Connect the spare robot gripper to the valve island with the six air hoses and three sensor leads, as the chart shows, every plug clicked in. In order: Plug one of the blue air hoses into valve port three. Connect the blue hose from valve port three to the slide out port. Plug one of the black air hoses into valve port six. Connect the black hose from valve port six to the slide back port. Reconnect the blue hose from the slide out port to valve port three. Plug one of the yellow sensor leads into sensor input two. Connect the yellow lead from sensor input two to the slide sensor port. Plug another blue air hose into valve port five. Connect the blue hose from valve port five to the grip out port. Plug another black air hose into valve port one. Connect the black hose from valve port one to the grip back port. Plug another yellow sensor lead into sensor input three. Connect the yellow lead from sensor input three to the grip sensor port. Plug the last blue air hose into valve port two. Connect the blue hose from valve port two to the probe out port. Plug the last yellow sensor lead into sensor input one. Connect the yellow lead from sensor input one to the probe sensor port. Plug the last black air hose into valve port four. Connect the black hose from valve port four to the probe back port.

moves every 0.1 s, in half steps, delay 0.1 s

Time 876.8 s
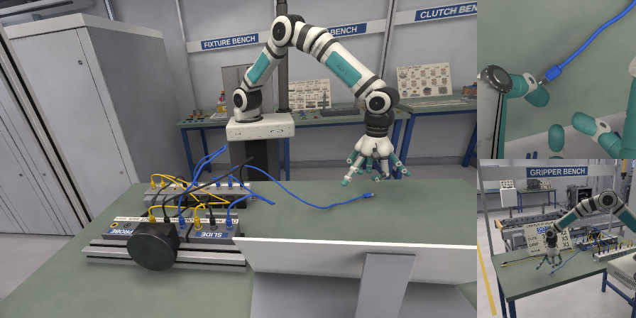C524 R603603408499600501477499597034t500475633i613463629m514520633r485520633l391465633e550483472

R506502495498486499500
R500498500
hold
hold
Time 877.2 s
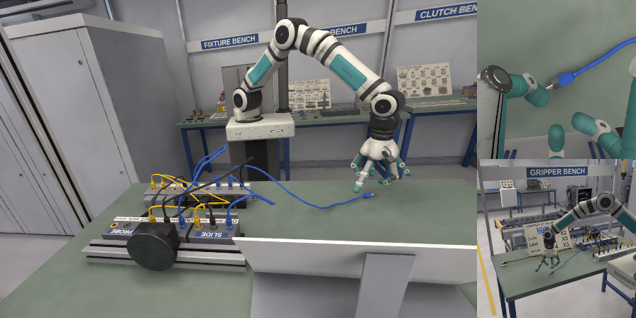C524 R604604407499600500468499595034t500475633i613463629m514520633r486520633l391465633e550484472

R499498502
hold
R497504500500502500500t500501499m499499499r501499499
R493516500500504500500t500503498i498501502m498497498r502498498l498499498
R488530499500506500500t500501500i500501500m500499500r501500500l496499496
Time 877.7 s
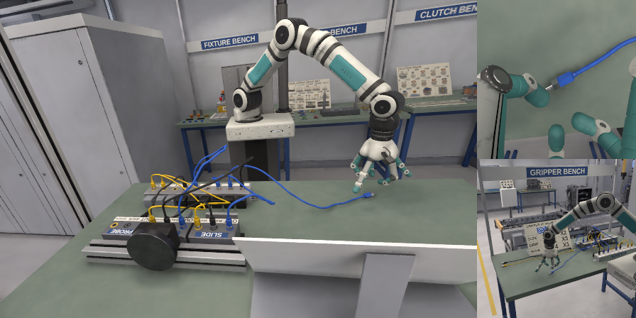C524 R604605406499600500470499595032t500476632i613463629m514519632r486519632l391465633e551485471

R484542498500508500500t500502499i499501501m499498499r501498499l497499497
R482546497500510500500t500504498i497501503m497496498r503496498l500500499
R484546498500508500500t500500501i501499499m500500501r500500501l496499496
R488540499500506500500
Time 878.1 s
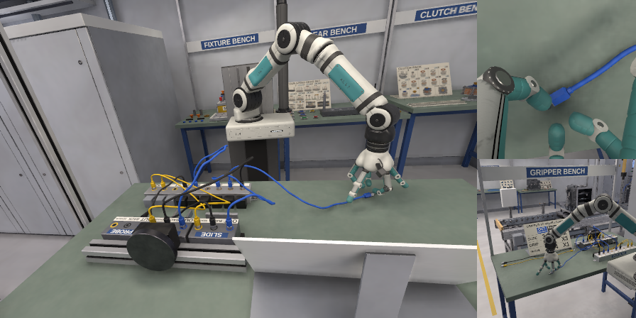C524 R601615405499600501476499597025t500479631i611464631m512516631r488517631l393465635e552489468

R494530501
R496516502498502499500i501500499
hold
Rl496498497
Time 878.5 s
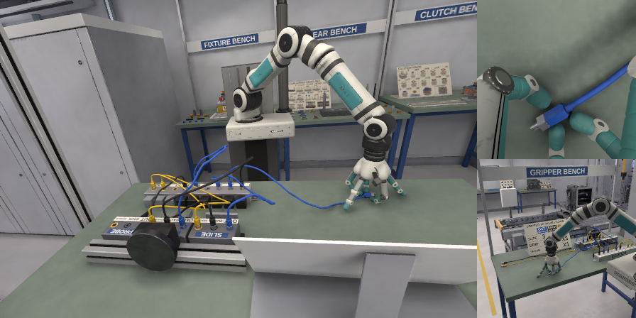C524 R600620405499600501477499597030t500477633i612464630m513518633r487518633l391465633e552491466

R499498502l497499497
Ri502499498l497499497
Rl498499498
R498500503
Rt500504500m498497500r502497500
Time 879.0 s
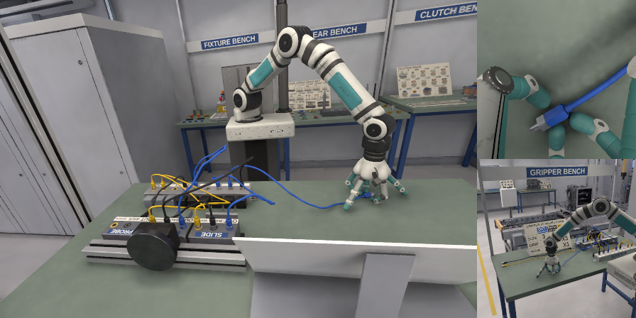C524 R600620405499600501477499597030t500477633i613463629m513518633r487518633l387463629e552491466

Rt500505500m497496500r503496500
Rt500505500m497496500r503496500
Rt500505500m497496500r503496500
Rt500504500m497496500r503496500
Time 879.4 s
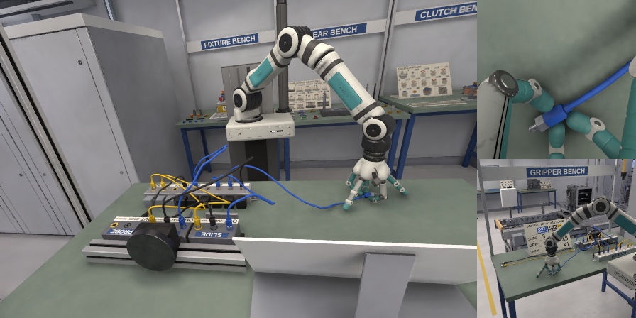C524 R600620405499600501477499597019t500483632i613463629m510514633r490514633l387463629e552491466

Rt500499500m500499500r503496500
Rt500502498i499501501m499498498r501498498l501500501
Rt500506496i496501504m497496496r502496496l505502504
Rt500509494i493502506m495494495r503495495l506502505
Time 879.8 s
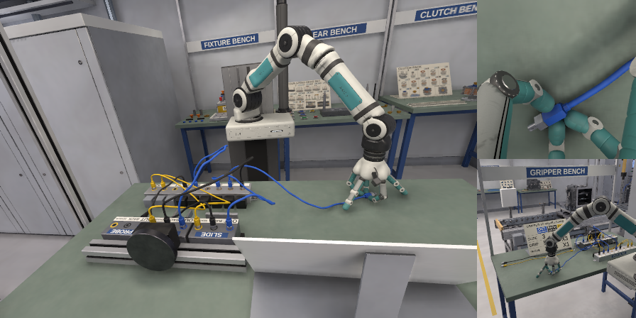C524 R600620405499600501477499597016t500483632i612464630m509513632r491513632l389464631e552491466

Rm496494496l506502505
Ri494502505l506502505
Ri494502505l506502505
Ri494502505l506502505
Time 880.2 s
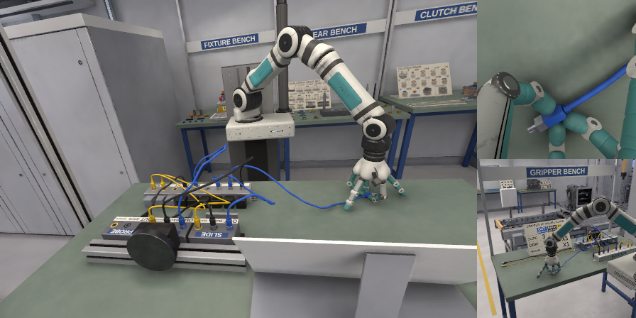C524 R600620405499600500477500597015t500484632i607465635m508513632r492512632l393465634e552491466

hold
Ri494502505r503494496l506502505
R499498504t500510493m496492494r504492495
R499492504r504492494l506502505
R495478504500500503500t500511492m496491493l506502505
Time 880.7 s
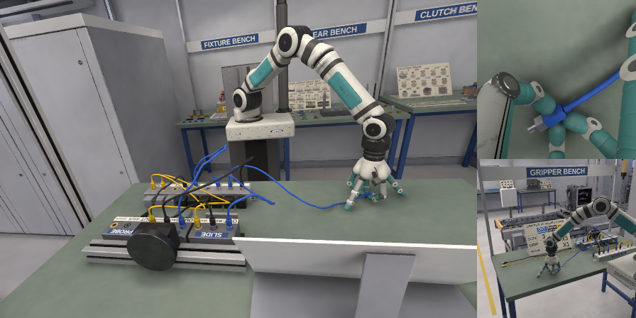C524 R600620405499600500478500597014t500485632i604466637m508512632r492512632l395466636e552491467

R485462504502502507500
R472446507502506511500
R457436510502508517500
R445428513503510522500
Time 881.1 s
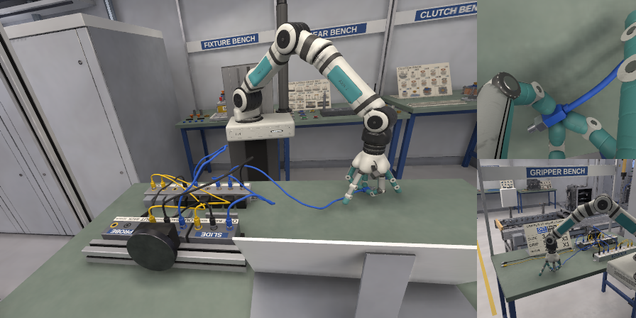C524 R596611406493600501480497598013t500485632i600467640m508512631r492512631l400468640e549485470

R439426514504512528500i499501501m496492496r503493496l501500501
R435426516503514530500
R434426515501514531500
R432426517501512531500
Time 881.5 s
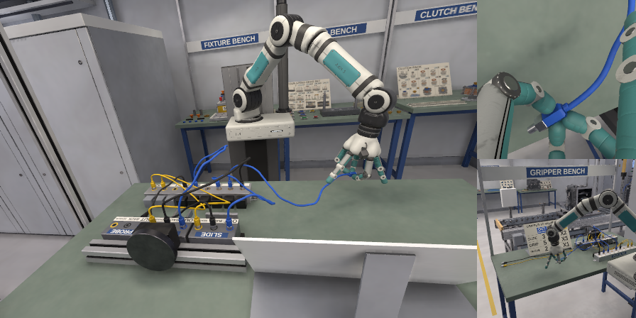C524 R583596409475597505490493599013t500484633i600468640m508511631r492511630l401468641e545479475

R434426515500512530500
R438432513497518528500
R445444513493526525500
R457460510486536522500t500512490m498493495r502493497l498500499
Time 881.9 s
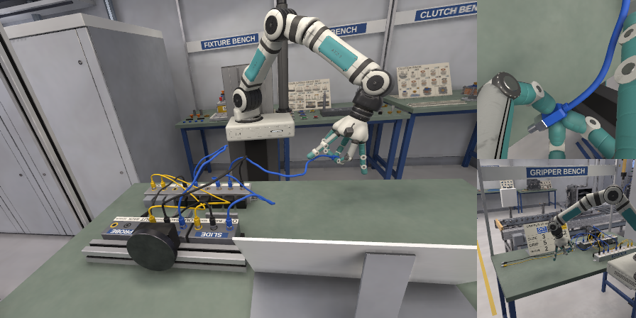C524 R569581412457590508504493600012t500484633i599468641m508511631r493511630l402468642e542474478

R472476507478546516500
R481490506470554510500
R486498505467560507500
R489500504465562506500
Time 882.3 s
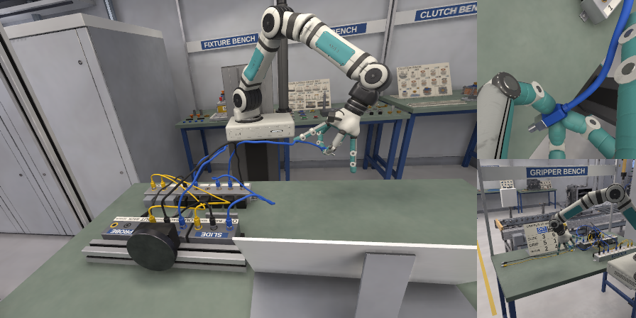C524 R563577413451587509539513591012t500484632i599468641m508511631r493511631l401468641e540473479

R492502504465564506500t500512491m495493494r505493494
R492502504464564508500
R490502503464564508500
R490502503464562505500
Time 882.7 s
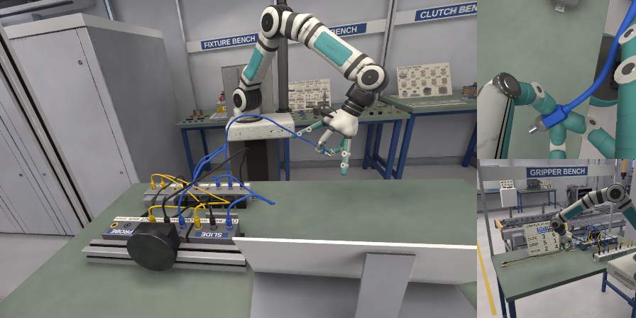C524 R562578414450586510574536557011t500485632i599468641m508510630r494511631l401468640e540473479

R490500503464562505500
R492500504464562505500
R492502504464564505500
R489502504464564501500
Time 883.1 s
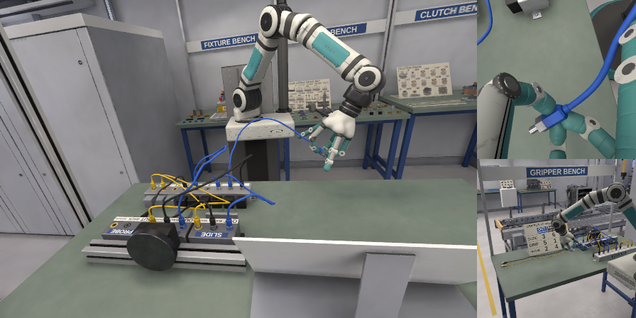C524 R560578414451587509587548507011t500485632i599468640m508510630r494511631l401468640e539472480

R488502503465562496500
R488504503467560487500
R488506506468560479500
R486506505471560473500
